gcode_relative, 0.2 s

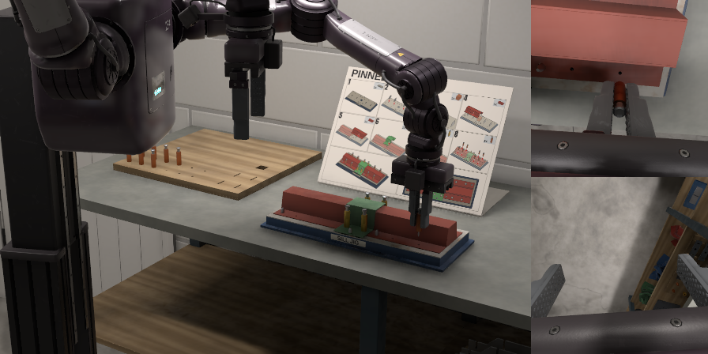R 350 -274 401, 0 0 -100, 0 100 0, 110. L 599 161 84, 0 0 -100, 92 -39 -1, 11. Base. Camera 593 -1474 746, -17 93 -33, 98 18 -1

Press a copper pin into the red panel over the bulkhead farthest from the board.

T1 G91 G1 X-0.5 Y0.1 Z0.2
T2 G91 G1 X1.0 Y0.1 Z-7.5 A0.0 B0.0 C0.0 S0.0
